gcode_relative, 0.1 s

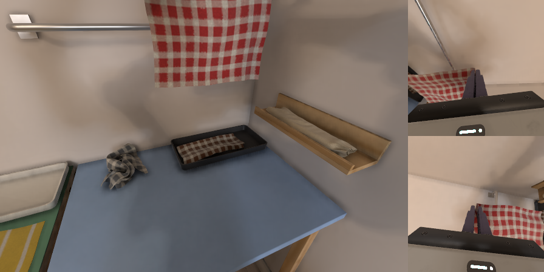R 587 -107 577, 98 -18 -12, -13 -3 -99, 9. L 547 92 577, 99 -9 -13, 13 3 99, 2. Base. Head 0 32. Camera 160 0 427, 85 0 -53, 0 -100 0

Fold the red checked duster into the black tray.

T1 G91 G1 X6.4 Y0.9 Z-9.0 A0.0 B0.2 C0.3 S5.0
T2 G91 G1 X2.8 Y0.3 Z-8.6 A0.0 B0.4 C0.5 S0.0
